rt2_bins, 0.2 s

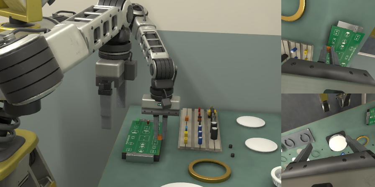R 313 -137 1070, 0 0 -100, 0 100 0, 110. L 359 233 856, 0 0 -100, -100 -8 0, 11. Base. Camera 527 -961 1411, -18 93 -33, 98 20 2

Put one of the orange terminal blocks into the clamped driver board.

0 128 128 128 128 128 128 0 123 102 127 128 128 128 255 128 128 128
